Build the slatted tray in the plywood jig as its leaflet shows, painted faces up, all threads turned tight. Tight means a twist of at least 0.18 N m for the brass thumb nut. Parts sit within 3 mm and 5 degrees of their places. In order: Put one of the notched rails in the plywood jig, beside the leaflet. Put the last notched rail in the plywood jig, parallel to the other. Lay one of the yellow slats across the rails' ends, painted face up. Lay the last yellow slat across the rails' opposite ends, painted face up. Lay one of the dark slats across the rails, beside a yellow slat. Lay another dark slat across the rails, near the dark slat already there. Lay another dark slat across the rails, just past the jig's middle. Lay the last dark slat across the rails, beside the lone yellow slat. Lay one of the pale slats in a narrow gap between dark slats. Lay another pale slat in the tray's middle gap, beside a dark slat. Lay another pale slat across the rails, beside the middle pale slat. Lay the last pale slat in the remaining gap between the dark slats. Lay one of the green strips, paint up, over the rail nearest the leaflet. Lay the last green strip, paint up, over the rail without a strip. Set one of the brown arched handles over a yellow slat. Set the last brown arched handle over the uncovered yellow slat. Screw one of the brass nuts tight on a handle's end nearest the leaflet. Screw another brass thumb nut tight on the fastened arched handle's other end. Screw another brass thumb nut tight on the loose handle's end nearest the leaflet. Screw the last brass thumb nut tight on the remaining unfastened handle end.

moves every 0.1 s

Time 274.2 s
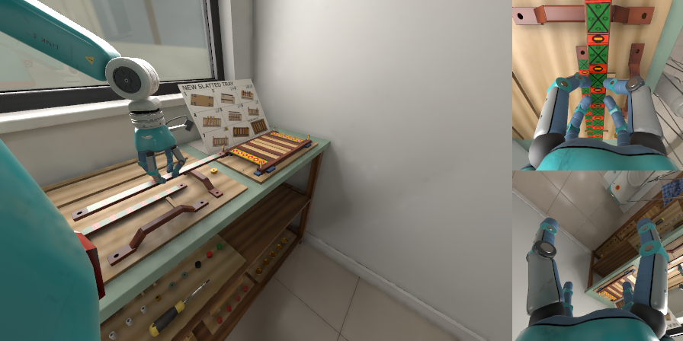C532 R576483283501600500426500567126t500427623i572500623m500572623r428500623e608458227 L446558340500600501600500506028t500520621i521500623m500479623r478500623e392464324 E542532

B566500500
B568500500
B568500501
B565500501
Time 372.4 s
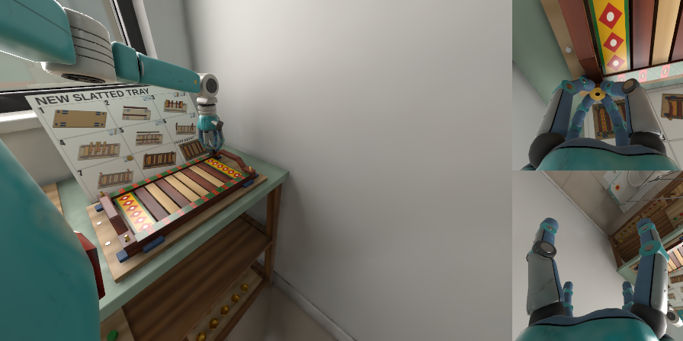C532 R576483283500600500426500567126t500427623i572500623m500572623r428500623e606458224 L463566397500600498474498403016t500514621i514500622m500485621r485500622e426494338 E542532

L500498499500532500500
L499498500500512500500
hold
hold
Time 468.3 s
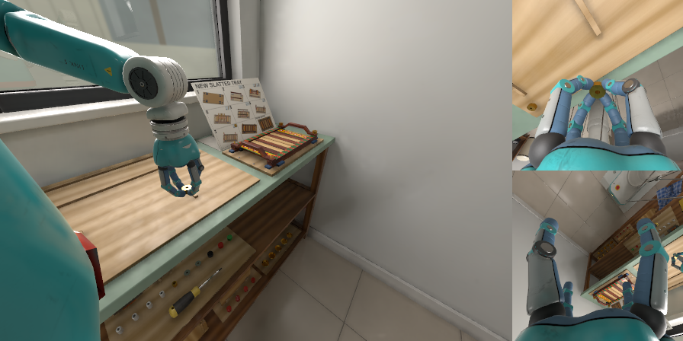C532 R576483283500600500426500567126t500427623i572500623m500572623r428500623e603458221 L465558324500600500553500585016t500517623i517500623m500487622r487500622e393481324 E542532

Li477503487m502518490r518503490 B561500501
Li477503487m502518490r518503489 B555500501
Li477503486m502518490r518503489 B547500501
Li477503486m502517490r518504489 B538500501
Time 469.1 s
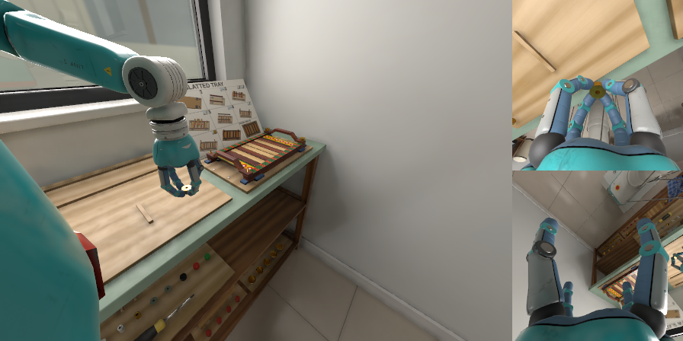C532 R576483283500600500426500567126t500427623i572500623m500572623r428500623e606458224 L465558324500600500553500584016t500517623i517500623m500487622r487500622e396481327 E542532

Lt500484491i477504487m502517491r518504490
Li477504487m502517491r518504490
L500499500i477504487m502517491r518504490
Li477504486m502517490r518504489
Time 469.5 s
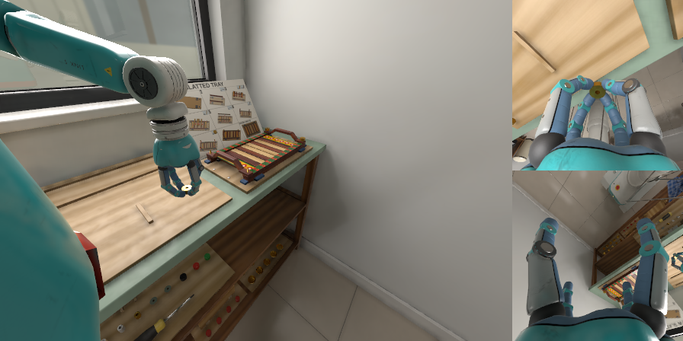C532 R576483283500600500426500567126t500427623i572500623m500572623r428500623e606458224 L465558324500600500553500584016t500517622i517500623m500487623r487500622e396482327 E542532

Li477504486m502517490r518504489
Li477504486m502517490r518504489
Li477504487m503517491r518504490
Li477504487m503517491r518504490
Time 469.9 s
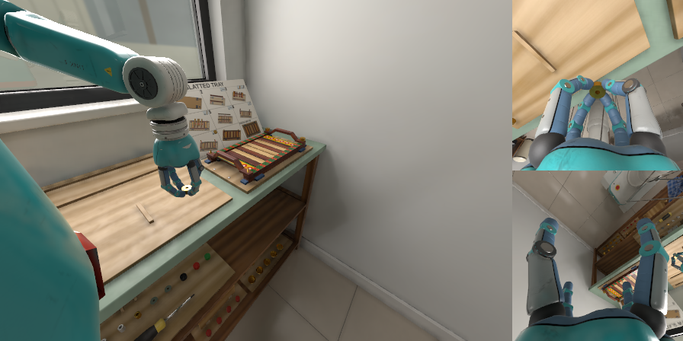C532 R576483283500600500426500567126t500427623i572500623m500572623r428500623e606458224 L465558324500600500553500584016t500517622i517500623m500487623r487500622e396482326 E542532

L498499501500498500500i477504487m503517491r518504490
L497499505500494500500i477504486m503517490r518504489
L493499512500487500500i477504486m503517490r518504489
L489499519500479500500i477504487m503517491r518504490
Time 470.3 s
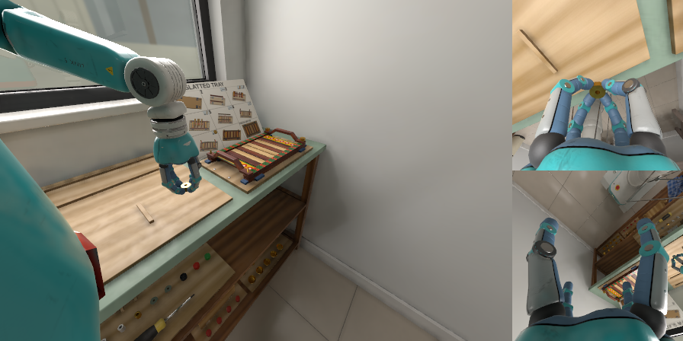C532 R576483283500600500426500567126t500427623i572500623m500572623r428500623e606458224 L463558327500600500545500589016t500517622i517500623m500487623r487500622e395480326 E542532

L486499527500469500500i477504487m503516491r517504490
L483498535500461500500i477504486m503516491r517505490
L482499540501456500500i477504486m503516491r517505490
L483499543501453500500i477504486m503516491r517505490
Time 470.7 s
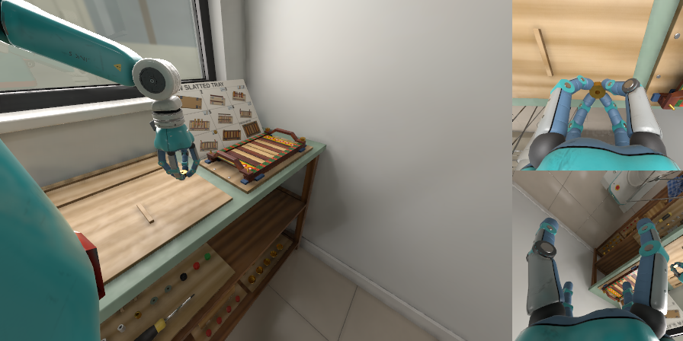C532 R576483283500600500426500567126t500427623i572500623m500572623r428500623e606458224 L456558343500600500483500599016t500517622i517500623m500487623r487500622e392475324 E542532

L486499543501452500500i477504486m503516491r517505490
L489499544501452501500i477505486m503516491r517505490
L494499544500452501500i477505486m503516491r517505490
L498499544500452500500i477505486m503516491r517505490
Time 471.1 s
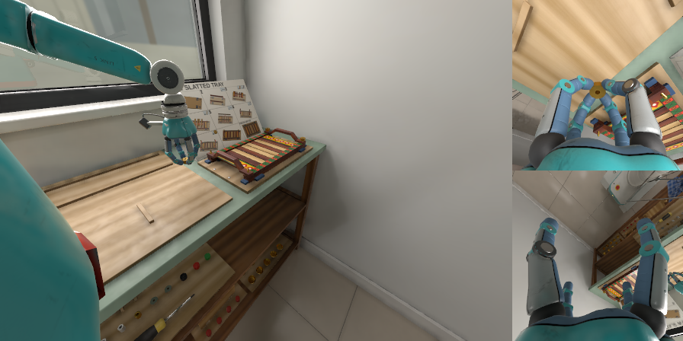C532 R576483283500600500426500567126t500427623i572500623m500572623r428500623e606458224 L452558360500600500429500570016t500517622i517500623m500487623r487500622e394479326 E542532

L503499544501452500500i477505486m503516491r517505490
L509499545501452501500i477505486m503516491r517505490
L514500544501452501500i477505486m503516491r517505490
L516501542501454501500i477505486m503516491r517505490
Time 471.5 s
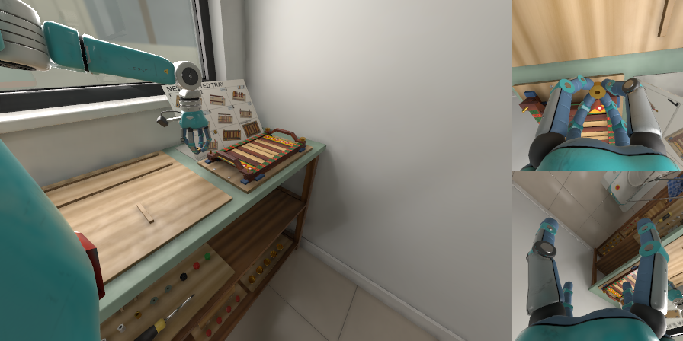C532 R576483283500600500426500567126t500427623i572500623m500572623r428500623e606458224 L457558382500600499400500497016t500517622i517500623m500487623r487500622e404488331 E542532

L515501537501460500500i477505486m503515491r517505490
L512502530501467500500t501483490i477505486m503515491r517505490
L508503521501477501500i477505486m503515491r517505490
L504505512501487501500i477505487m503515492r517505491
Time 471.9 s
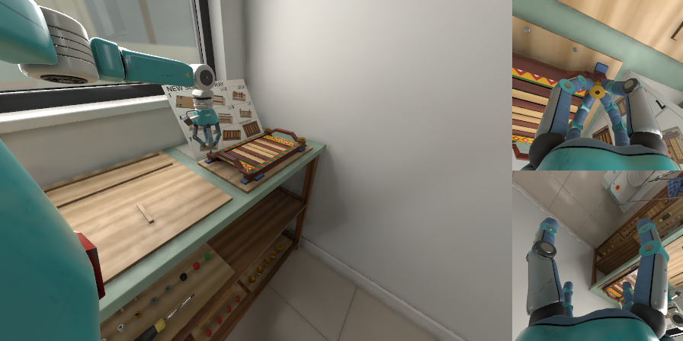C532 R576483283500600500426500567126t500427623i572500623m500572623r428500623e606458224 L462560394500600499410499456016t500517622i517500623m500487622r487500622e418494336 E542532

L502504505501494500500i477505487m503515492r517505491
Li477505487m503515492r517505491
Li477505487m503515492r517505490
Li477505487m503515492r517505490
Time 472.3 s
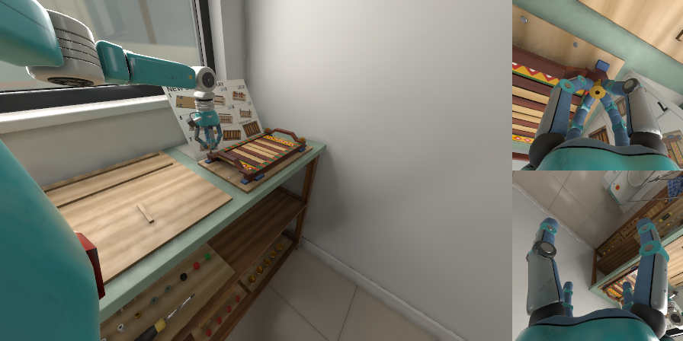C532 R576483283500600500426500567126t500427623i572500623m500572623r428500623e606458224 L462561394500600500412500453016t500517622i517500623m500487622r487500623e420495336 E542532

Lt501484491i477505487m503515492r517505490
L498500499t501484491i477505486m503515492r517505490
L497501500t501484491i477505487m503515492r517505491
L497502501t501484491i477505487m503515492r517506491
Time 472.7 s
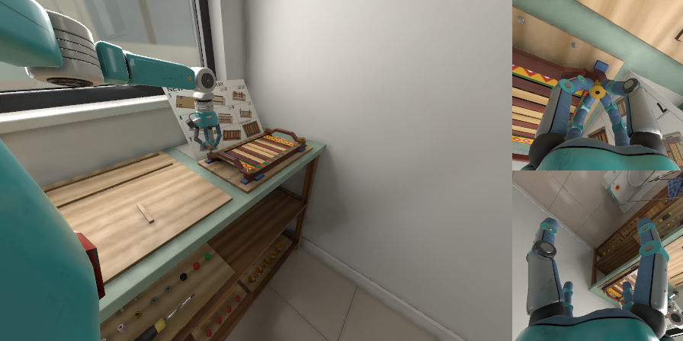C532 R576483283500600500426500567126t500427623i572500623m500572623r428500623e606458224 L462562394500600500412500453016t500517622i517500623m500487622r487500622e420495336 E542532

L499503501i477505486m503515492r517506490
L500502500i477505486m503515492r517506490
L499500499i477505486m503515492r517506490
Li477505486m503515492r517506490
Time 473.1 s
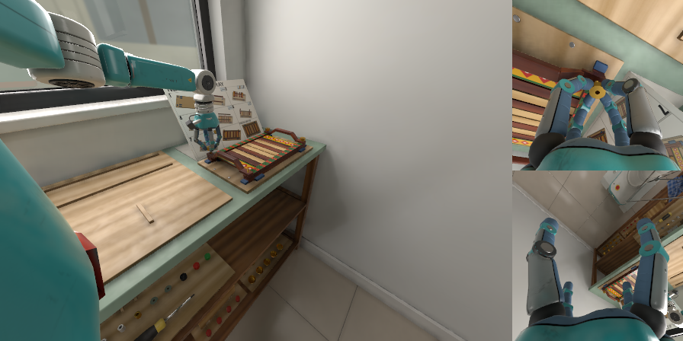C532 R576483283500600500426500567126t500427623i572500623m500572623r428500623e606458224 L461563395500600500412500453016t500517622i517500622m500487622r487500623e421496336 E542532

L499499498i477505486m504515492r517506490
L500499498i477505486m504515492r517506490
L501499498i477505486m504515492r517506490
L501499500i477505486m504515492r517506490
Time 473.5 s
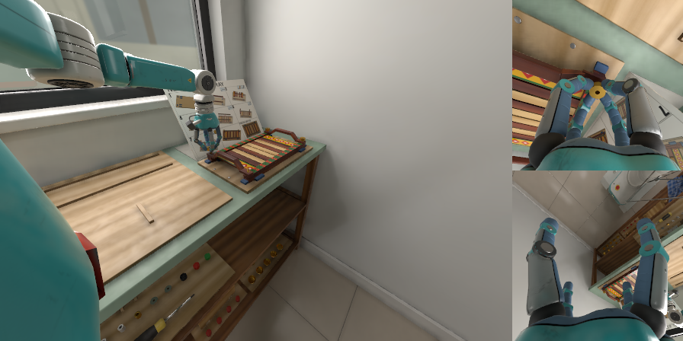C532 R576483283500600500426500567126t500427623i572500623m500572623r428500623e606458224 L462563394500600500412500453016t500517622i517500622m500487622r487500622e420496336 E542532

L500499501i477506486m504515492r517506490
L499499500i477506486m504514492r517506490
L499501499i477506486m504514492r516506490
L499502499i477506486m504514492r516506490
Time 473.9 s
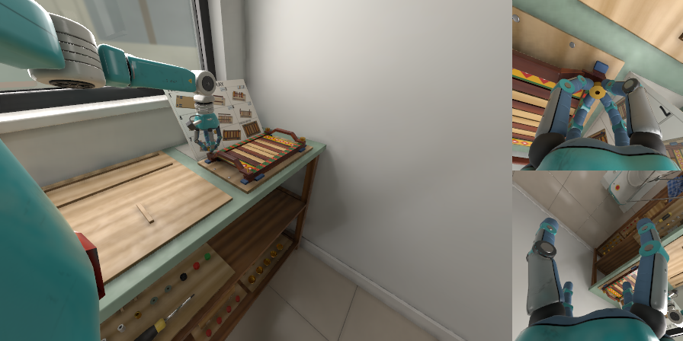C532 R576483283500600500426500567126t500427623i572500623m500572623r428500623e606458224 L461564395500600500412500453016t500517622i517500622m500487622r487500622e421496336 E542532

L499503498t501484491i477506487m504514493r516506491
L499503498i477506487m504514493r516506491
Li477506486m504514493r516506491
Lt501483490i477506486m504515492r516506491
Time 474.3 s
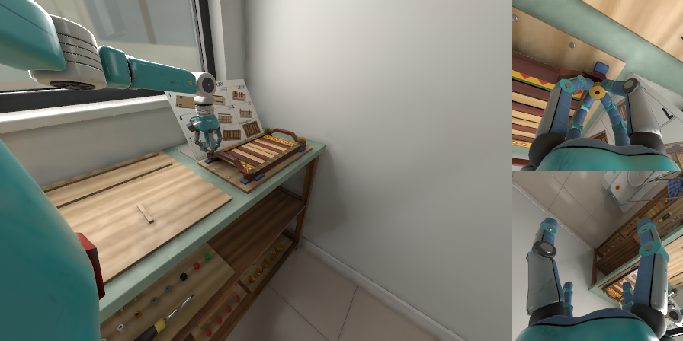C532 R576483283500600500426500567126t500427623i572500623m500572623r428500623e606458224 L462565395500600500412500453017t500516622i517500622m500486622r487500622e421497336 E542532

Lt501484490i477506486m504515492r516506491
Li477506486m504515492r516506491
L498499499500507500500t501484491i477506487m504515493r516506491
L499499499499518500500t501484491i477506486m504515492r516506491
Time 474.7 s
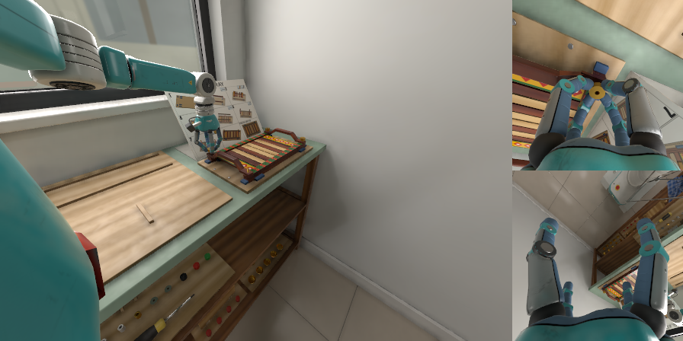C532 R576483283500600500426500567126t500427623i572500623m500572623r428500623e606458224 L462565395500600500408500460017t500516622i517500622m500486623r487500622e421497336 E542532

L499499498499533500500t501484491i477506486m504515492r516506491
L500499498499547500500t501484491i477506486m504516492r517506491
L499499498500555500500t501484491i476506486m504516492r517506491
L499498498500557499500t501484491i476505485m504516492r517506491
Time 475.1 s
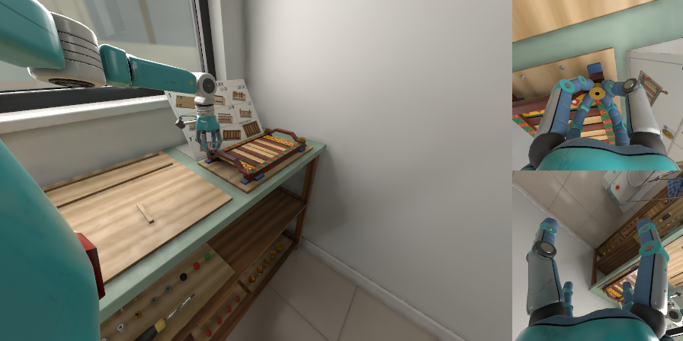C532 R576483283500600500426500567126t500427623i572500623m500572623r428500623e606458224 L462565394500600500404500528017t500515622i516500622m500485623r486500623e421496336 E542532

L499498498499557499500t501484491i476505485m504517491r518506490
L499498498499557500500t501484491i477505486m504517491r519506490
L499498498500557500500t501485492i477505486m504517491r519506490
L499498498500558500500i477505486m503517491r519506489
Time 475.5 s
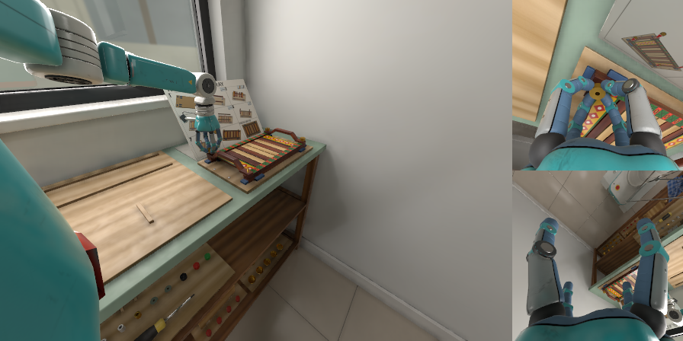C532 R576483283500600500426500567126t500427623i572500623m500572623r428500623e606458224 L462565394500600500447500585017t500516622i516500622m500485623r486500623e420494336 E542532

L499499498499558500500i477505486m503517491r519506489
L499499498499557499500t501484491i477505486m503517491r519506489
L498498498499557499500t501484491i478505487m503517491r519506489
L498498498500557499500t501484491i478505487m503517491r519506489
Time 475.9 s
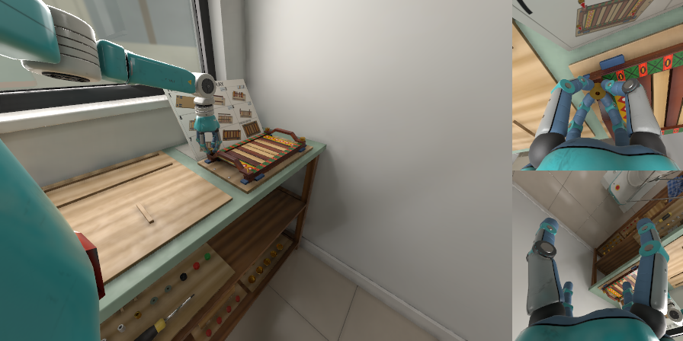C532 R576483283500600500426500567126t500427623i572500623m500572623r428500623e606458224 L462565394500600500539500592017t500516622i516500622m500486623r486500623e420493337 E542532

L498498498500557500500t501485491i478505486m503517491r519506489
L498498498500557500500t501484491i478505487m503517491r519506489
L498498499499557500500t501485491i479505487m503517491r519506489
L497498499499557500500i479506488m503517491r519506489
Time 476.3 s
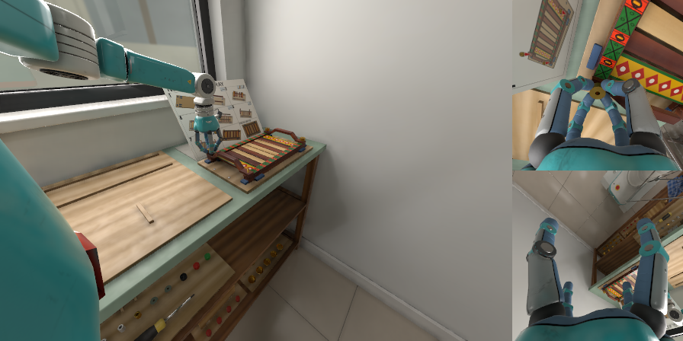C532 R576483283500600500426500567126t500427623i572500623m500572623r428500623e606458224 L461565394500600500594500533017t500516622i516500622m500486623r486500623e420492337 E542532

L497498499500558499500t501484491i478505487m503517491r519506489
L497498499500558499500i478505487m503517491r519506489
L497498499499557500500i478505487m503517491r519506489
L498498500499557500500i479506487m503517490r519506489
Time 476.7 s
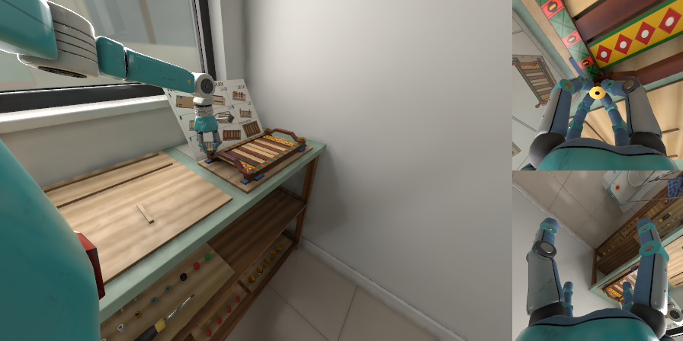C532 R576483283500600500426500567126t500427623i572500623m500572623r428500623e606458224 L461565394500600500587500451017t500516622i516500622m500486623r486500623e420491337 E542532

L498498500499557500500i479506487m503517490r519506489
L498498500500557499500i478505487m503517490r519506489
L498498500500557499500i478505487m503517491r519506489
L498498500499557500500i478505487m503517491r519506489
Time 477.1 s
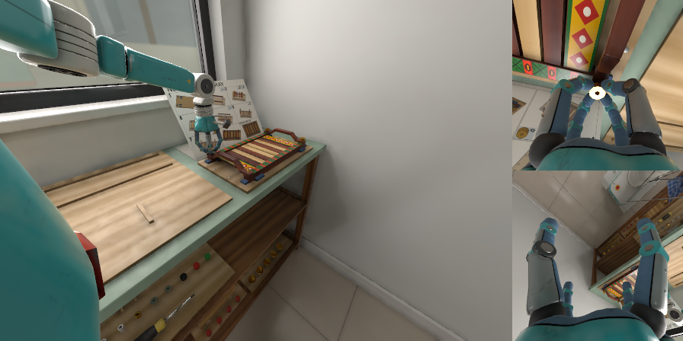C532 R576483283500600500426500567126t500427623i572500623m500572623r428500623e606458224 L461565394500600500522500402017t500516622i517500622m500486623r486500623e420491337 E542532

L498498500499558500500i478506487m503517490r519506489
L499498500500557500500i478505487m503517490r519506489
L499498500500542500500i478505487m503517490r519506489
L498497500500520500500i478505487m503518491r519506489
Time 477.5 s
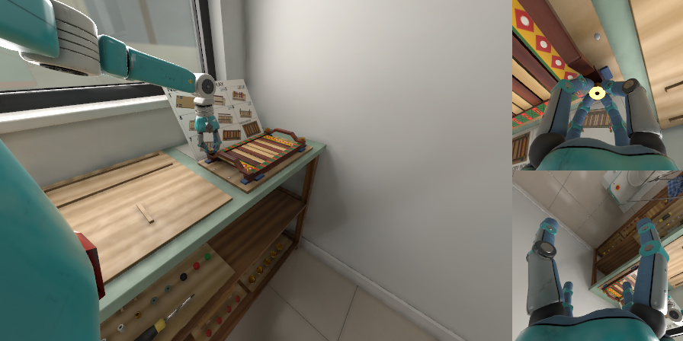C532 R576483283500600500426500567126t500427623i572500623m500572623r428500623e606458224 L461565394500600500458500409017t500516622i516500622m500485623r486500623e421491338 E542532

Li478505487m503518490r519506489
Lt501484490i478505487m503518490r519506489
L498498500500500500500t501485491i479504488m502517491r518504489
L498498500500498500500t500492496i489503495m501509496r509503496
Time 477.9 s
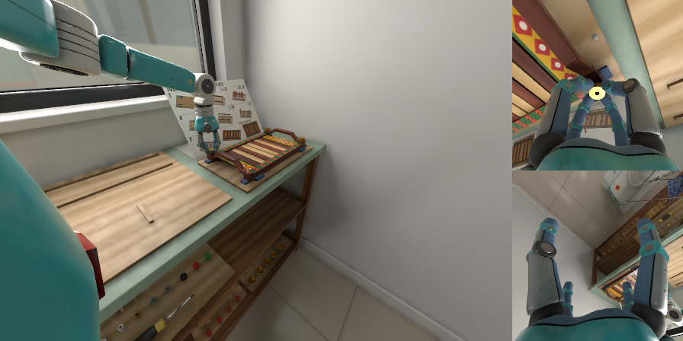C532 R576483283500600500426500567126t500427623i572500623m500572623r428500623e606458224 L461565394500600500453500412017t500516622i517500622m500485623r486500623e421491338 E542532

L498497500500495500500t500501500i500500501m500500501r500500501
L498497500500487500500t500502500i501500500m500498500r498500500
L499498499500478501500t500503500i502500500m500497500r497500500
L499498499500465501500i502500499r497500499
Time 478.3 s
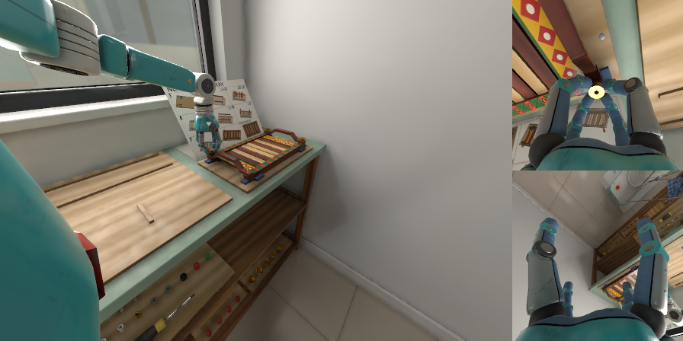C532 R576483283500600500426500567126t500427623i572500623m500572623r428500623e606458224 L461565394500600499476499403022t500519622i520500623m500483623r484500623e421491338 E542532

L500498499501452500500
L500498499501445500500t500499500
L500498499501443500500t500501500m500496500r496500500
L500498499501442500500
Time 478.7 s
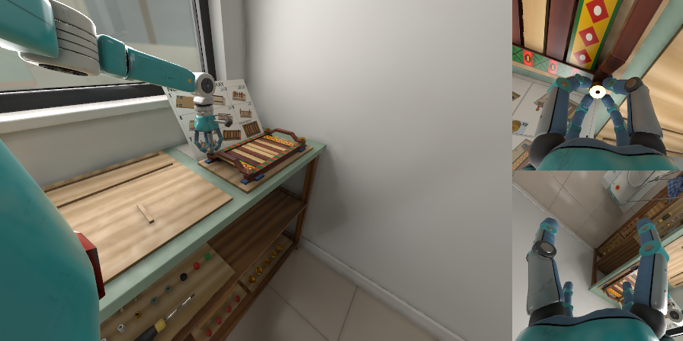C532 R576483283500600500426500567126t500427623i572500623m500572623r428500623e606458224 L461565394500600500553500415026t500519622i521500623m500480623r481500622e421491338 E542532

L500498499501441501500e500505499
L500498499500442501500t500501501
L500499499500442500500t500501501
L500498500501442500500r499500501
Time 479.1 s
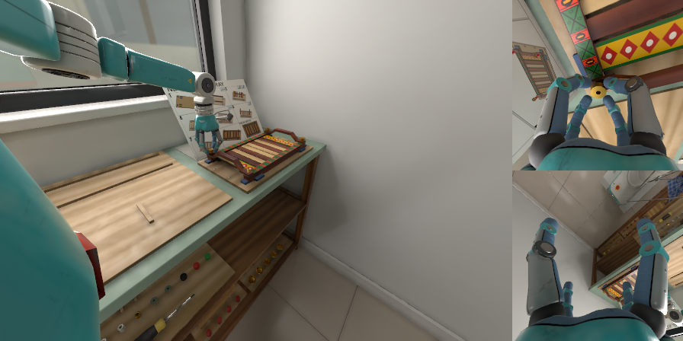C532 R576483283500600500426500567126t500427623i572500623m500572623r428500623e606458224 L461565394500600499599500485029t500521623i521500623m500478624r479500623e421492337 E542532

L500498499501442500500i501500501
L500498499501442501500
L499498500501442501500
L499499500501442500500
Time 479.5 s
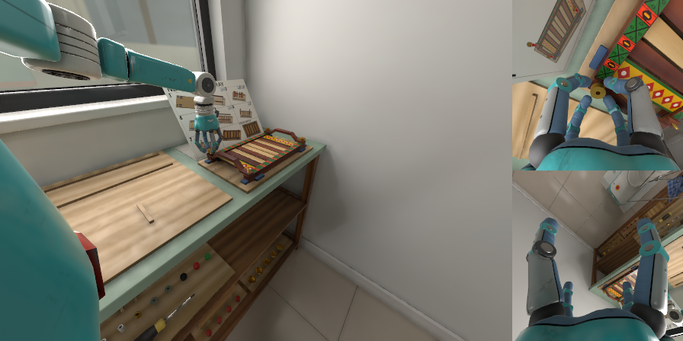C532 R576483283500600500426500567126t500427623i572500623m500572623r428500623e606458224 L461565394500600500576500565030t500521623i522500623m500478624r478500624e421492337 E542532

L499499499501442500500
L499499499501442501500
L499498499500441501500
L500498499500441500500
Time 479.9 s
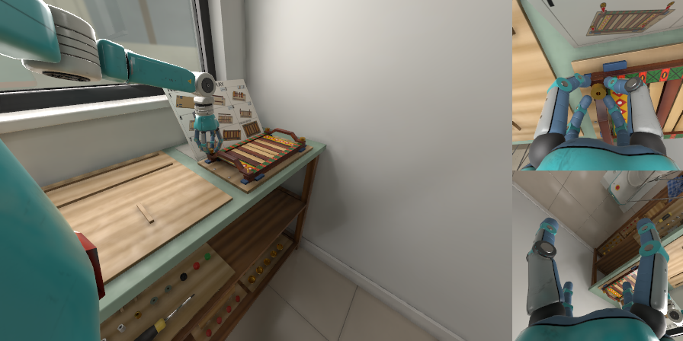C532 R576483283500600500426500567126t500427623i572500623m500572623r428500623e606458224 L461565394500600500501500600030t500521623i522500623m500478624r478500624e420493337 E542532

L500499499501442500500
L500499499501442501500
L500498500501442501500
L500498500501442500500
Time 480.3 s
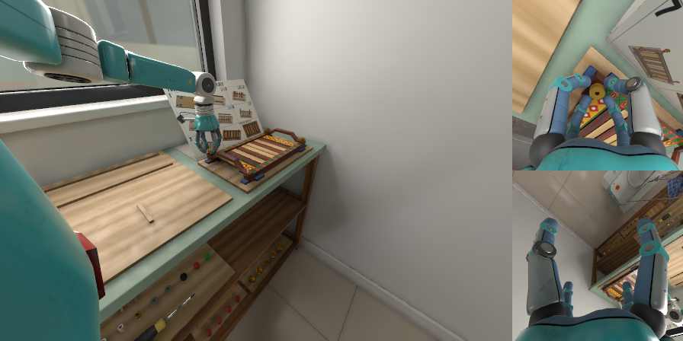C532 R576483283500600500426500567126t500427623i572500623m500572623r428500623e606458224 L461565394499600500425499566030t500521623i522500623m500478624r478500624e420494337 E542532

L500499499501442500500
L499499499500442500500
L499499499500442500500
L499499499501442501500
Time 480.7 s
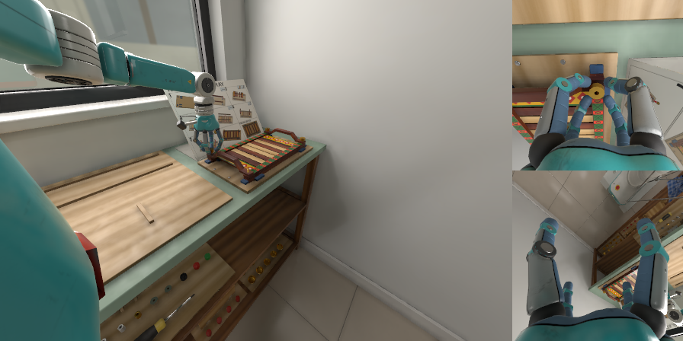C532 R576483283500600500426500567126t500427623i572500623m500572623r428500623e606458224 L461565394500600500400500498030t500521623i522500623m500478624r478500624e420495336 E542532

L500498499501442501500
L500498500501457500500
L499499500500480500500
L499499500500495500500
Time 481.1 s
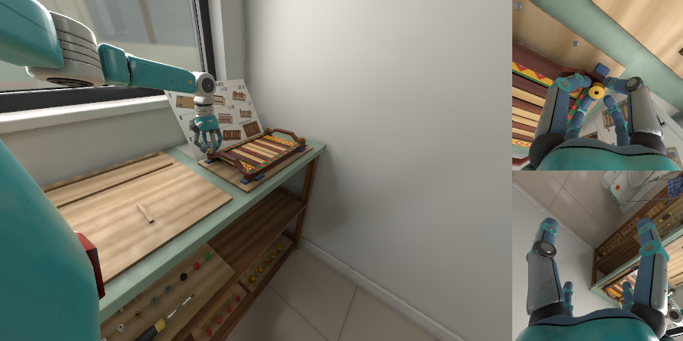C532 R576483283500600500426500567126t500427623i572500623m500572623r428500623e606458224 L461565394500600500419500441030t500521623i522500623m500478624r478500624e421495336 E542532

hold
Lt500499500i498500500m500502500r502500500
Lt500495500i494500500m500506500r506500500
L499498499500501500500
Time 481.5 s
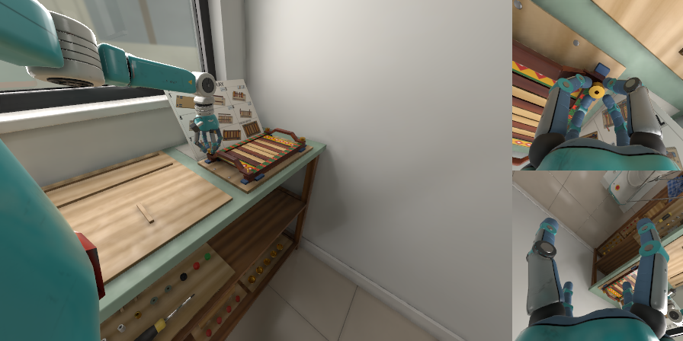C532 R576483283500600500426500567126t500427623i572500623m500572623r428500623e606458224 L461565394500600500419500441024t500518623i519500624m500481624r481500624e421495336 E542532

L499498499500503500500t500495500i494500499m500506499r506500499
L499499499500504500500t500495500i499500499m500506499r506500499
L499499499500510500500t500499500i499500499m500501499r506500500
L499499499500519500500t500495497i490500496m500509496r508500496
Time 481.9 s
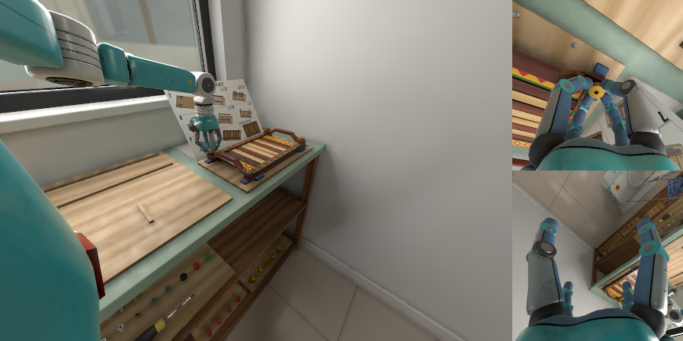C532 R576483283500600500426500567126t500427623i572500623m500572623r428500623e606458224 L461565394499600500413500451020t500516624i518500624m500482624r485500624e420495336 E542532

L500499499499532499500t500487493i478500489m500521489r518500489
L500499499499544499500t500485491i475500486m500525485r522500485
L500499499500551500500
L499498499500554500500m500523486r521500487
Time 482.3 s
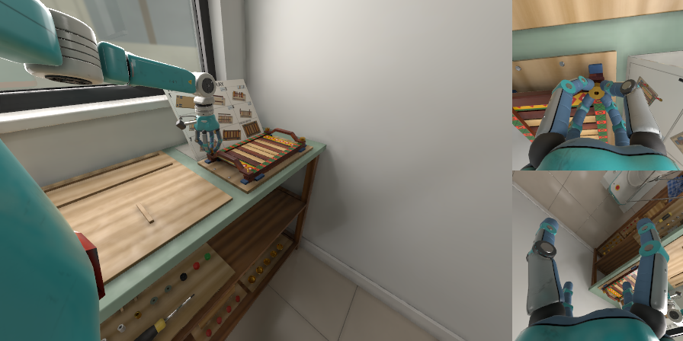C532 R576483283500600500426500567126t500427623i572500623m500572623r428500623e606458224 L461565394500600500401500514016t500514622i516500623m500484623r486500623e420494336 E542532

L499498499499554500500
L499499499499554499500t500485492i476500486m500525485r522500486e500502499
L499499499500554499500t500483490i473500483m500527482r525500483
L499498499500554500500t500482489i472500482m500529481r526500482
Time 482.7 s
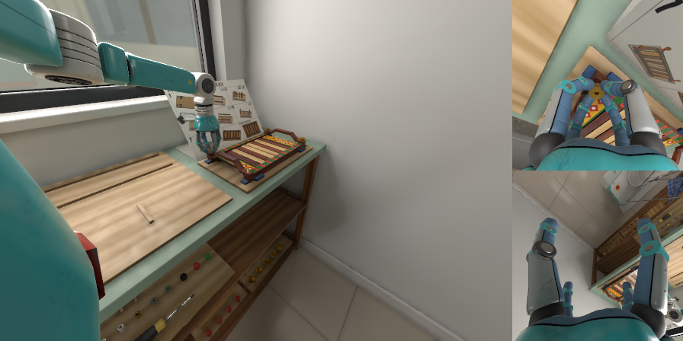C532 R576483283500600500426500567126t500427623i572500623m500572623r428500623e606458224 L462565394500600500441500581016t500514622i516500623m500484623r486500623e421495336 E542532

L498499499500554500500t500480487i470500479m500531478r529500479
L498499499499554500500
L498498499499555500500
L498499499500554500500
